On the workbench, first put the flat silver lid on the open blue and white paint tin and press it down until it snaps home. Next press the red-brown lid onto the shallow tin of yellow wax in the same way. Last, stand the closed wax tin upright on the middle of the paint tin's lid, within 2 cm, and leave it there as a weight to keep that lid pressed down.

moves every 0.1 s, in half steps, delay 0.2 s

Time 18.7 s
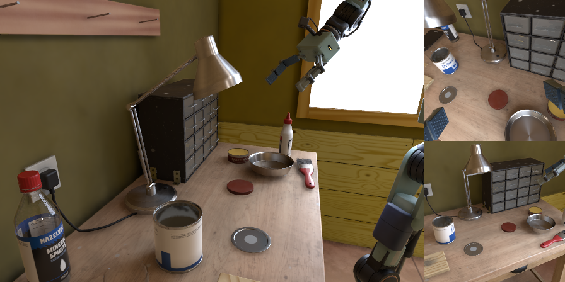C520 R554535457431566470462502593138e635416440

hold
R496506491
R493514478500502498500
R486526456
R482536438503504497500
R479544423503506497500
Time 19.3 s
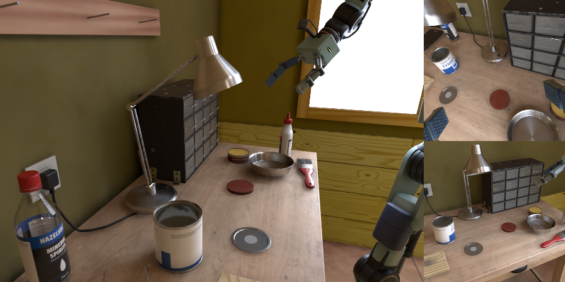C520 R552537454432567471463502593138e634417440

R479546415501506496470
R481544413501504496500
R484544412503504495500
R485544412503506495500
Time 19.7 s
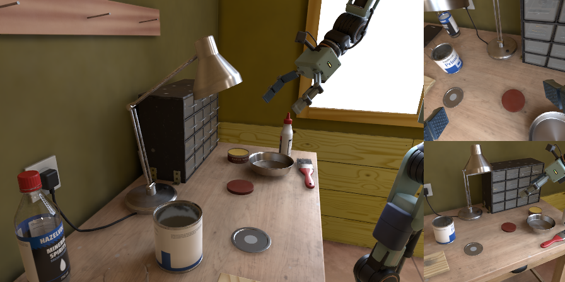C520 R548546437432569474466502594135e628418438

R486546410501506496500
R485546412501506496500
R483544416503506497500
R480546417503506497500
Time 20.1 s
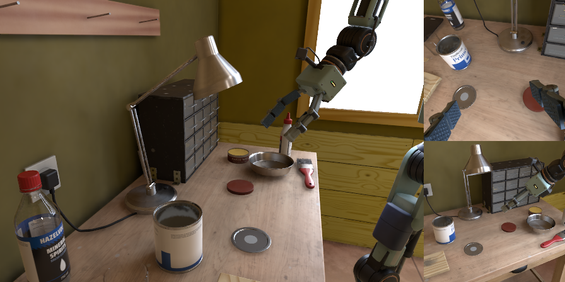C520 R545556417434572478470502595108e617421430

R476548418501506496500e444534415
R470548427501506496500e453538386
R467546437503506497500e464542364
R466544445503506497500e477546359
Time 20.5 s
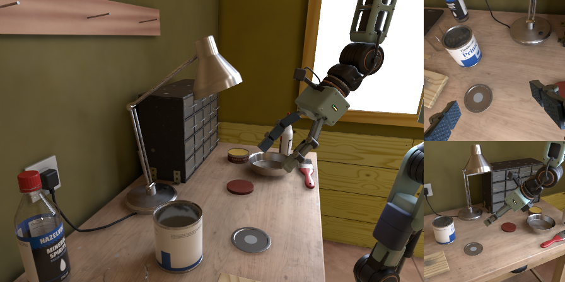C520 R540567399435574482474501597108e605428415

R460548452502504499500e481558368
R457554457502504499500e484568385
R466550470502504499500e488560417
R481542483502504499500e490548444
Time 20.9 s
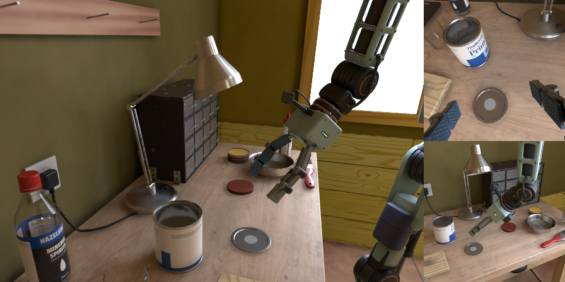C520 R532577387436576485477501597108e598439387

R493522496e494526472
R498508500e498510489
Re500502498
hold
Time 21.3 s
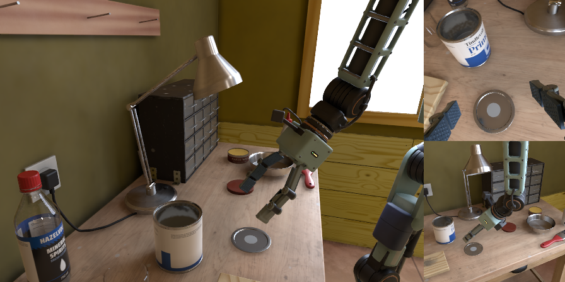C520 R528585384437576487480500598108e596449374

R500502500500500500497
R499516496e496520481
R496534489e495544458
R496556483e499570434
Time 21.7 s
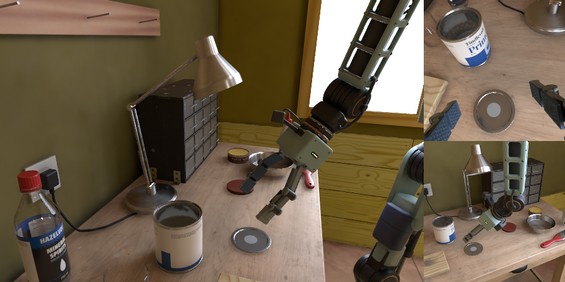C520 R528585384437576487480500598106e596449374

R494568482e504590421
R496560489e508584432
R499544496e509566451
R500530500e508548467
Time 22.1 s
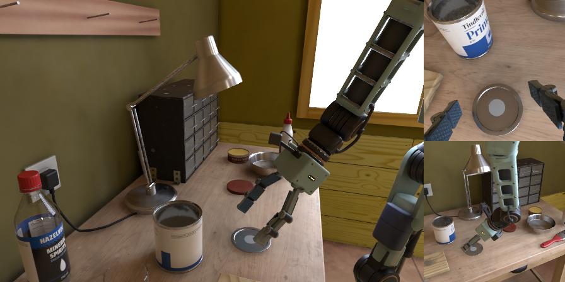C520 R527598380437577487479500598105e596463361

R500520500e507534477
R500512500e505520487
hold
hold
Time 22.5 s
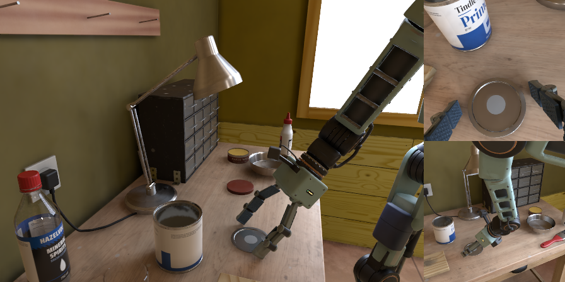C520 R527603380437576486479501598105e597474354

R502502500
R504500501502500500490
R504500499502500500478
hold
hold
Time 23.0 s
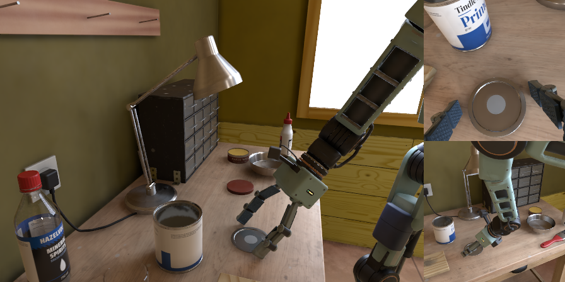C520 R527603380437576486479501598103e598475353

hold
hold
R499502504
R500482502502502499490
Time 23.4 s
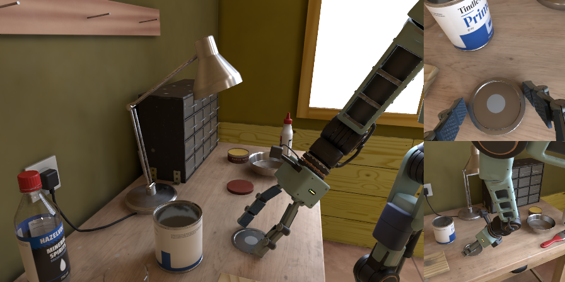C520 R528603379437576486479501598090e598474353

R500456498
R501424488500508500500e541432491
R498406483500514500500e568428473
R491400475500518500500e581432468
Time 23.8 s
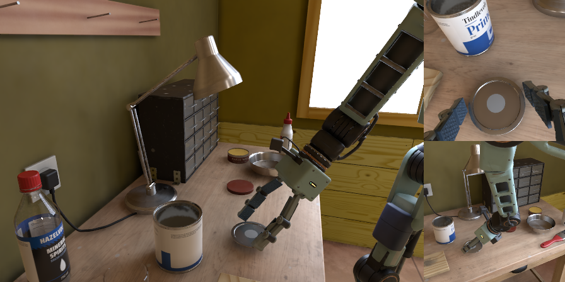C520 R528596379437577488481500598090e600470353

R480402471500520500500e578440475
R457416472502520500500e554454490
R433438478502520500500e513468513
R412474490500520502500
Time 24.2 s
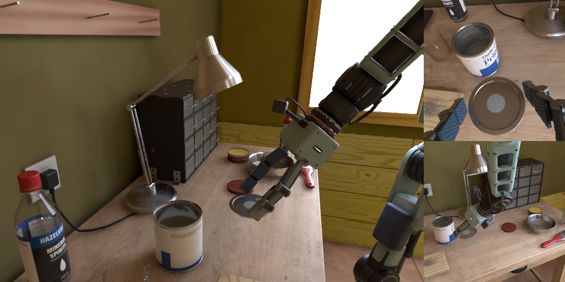C520 R525575374436577496494500600090e615455348

R408504499500518502500
R424516501500512502500
R448514496500508500500
R474508496
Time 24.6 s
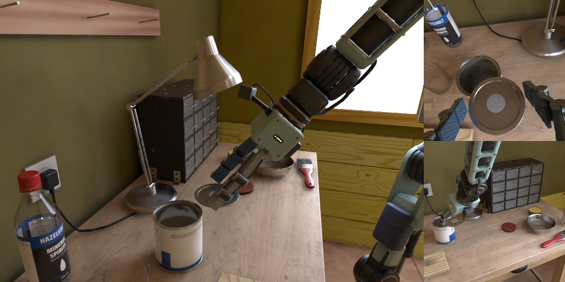C520 R507571371436577506508500600090e611452353

hold
R502502499498500501500
hold
R500502500500500500500
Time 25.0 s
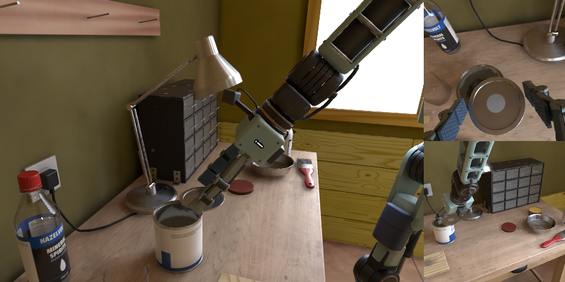C520 R502572371436577507511500599090e605454357

R496500499
R485502494
R472506489
R463512483
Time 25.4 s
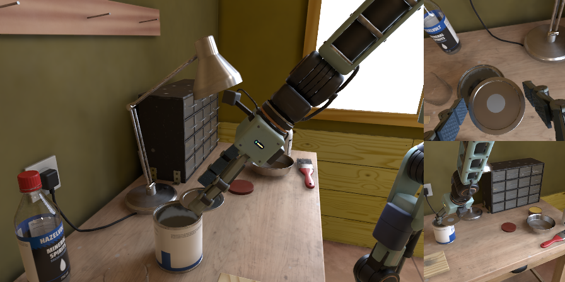C520 R501572371436576507511500599090e606455356

R459512482
R464510486500500500500
R476510490
R489506495
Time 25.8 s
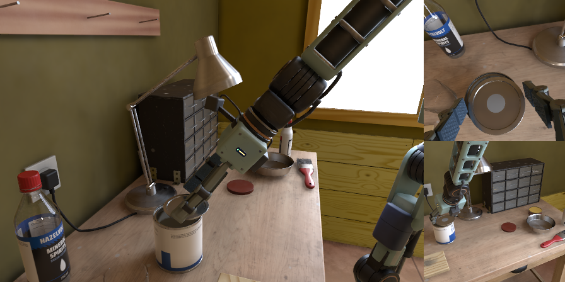C520 R493574367436577507511500599090e600458360

hold
hold
hold
R498502500
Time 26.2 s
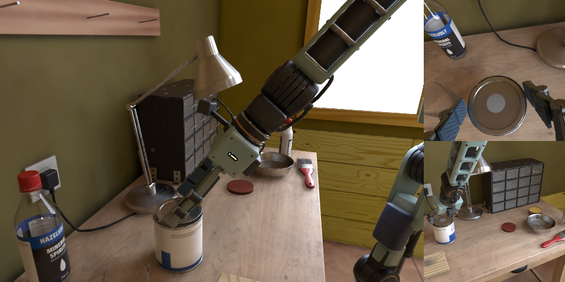C520 R491576366436577507511500599090e597460362

R496504499
hold
R498502500
R498504500
R498508500
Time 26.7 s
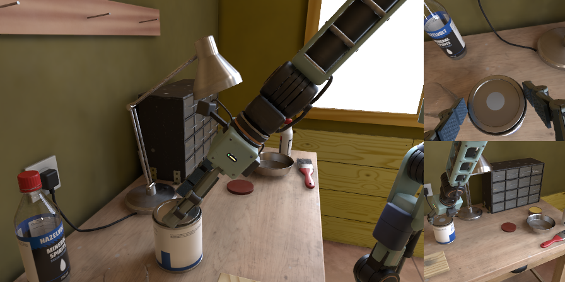C520 R491576366436577507511500599089e597460362

hold
R498506500502500499512
hold
R496506499500500500500
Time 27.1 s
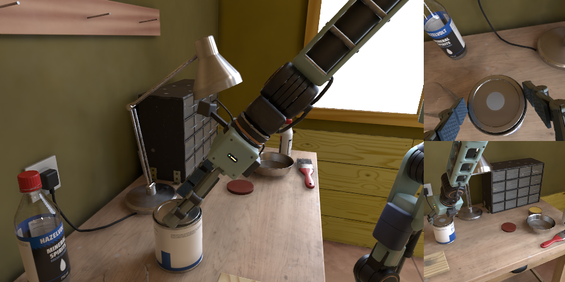C520 R491576366436577507511500599089e597460362

hold
R502496500
R502488500
R502482499
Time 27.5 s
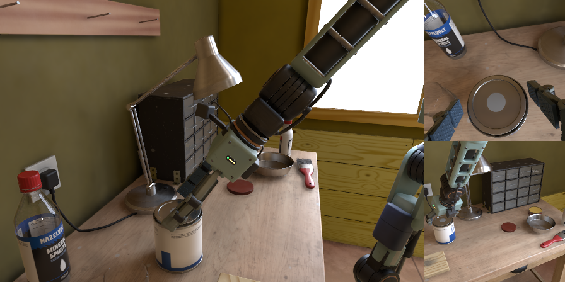C520 R490577366436577507511500599101e597461362

R504484499
hold
R502496499
R500498500500500500460
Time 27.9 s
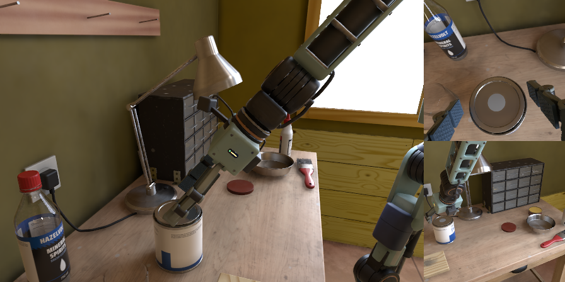C520 R491574366436577507511500599101e598458363

R500500500500500500460
R500502500500500500460
R500502500500500500460
R500500500500500500464
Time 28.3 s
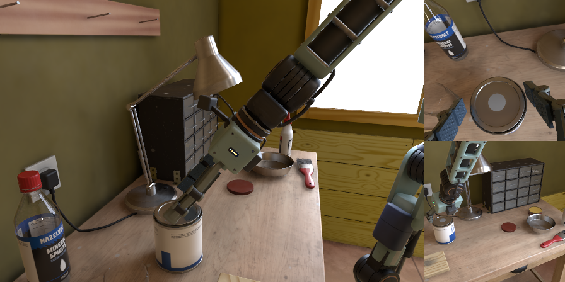C520 R491574366436577507511500599086e598458363

hold
hold
hold
R500502500
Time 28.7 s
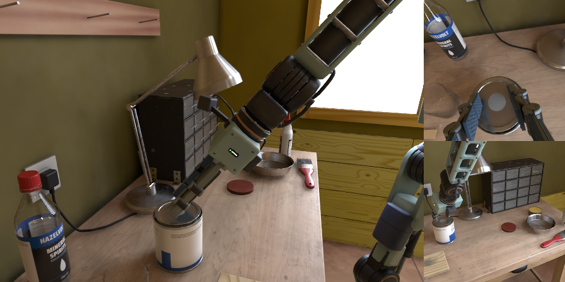C520 R491574366436577507511500599044e598458363

R502512500
R504524501
R504532499
R506544499
R506554499
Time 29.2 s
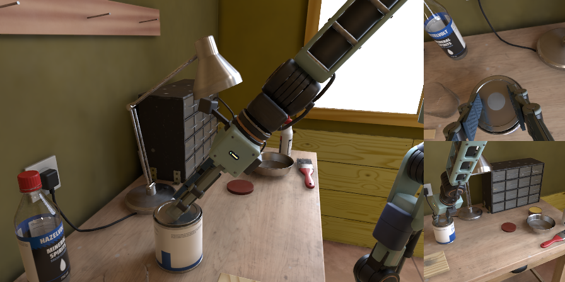C520 R491575366436576507511500599044e598460361

R508566500
R508568500
hold
hold
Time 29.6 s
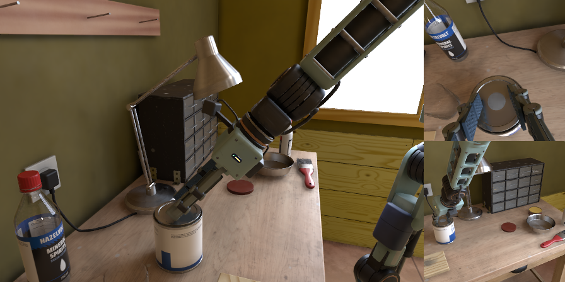C520 R491575366433574507511501599045e599463357

R492510498500500498500
hold
hold
hold
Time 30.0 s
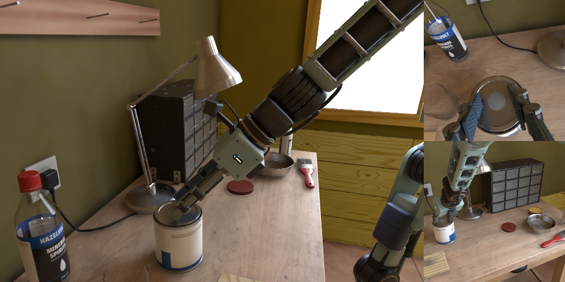C520 R492575366433573508511500599044e601464355

hold
R500510502
R500508502
R500506502
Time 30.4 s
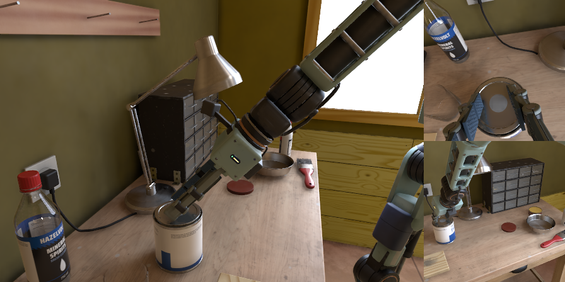C520 R491575365433574507511501599044e600463356

R500504500
R502504500500500498507
R502500500499500494500
R502490500500500492540
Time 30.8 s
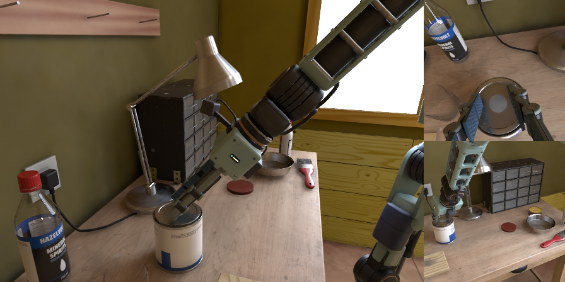C520 R491575366433574507511501599044e600463356

R500474498501500494540
R506466499500500498540
R531472507500498500531
R558486516
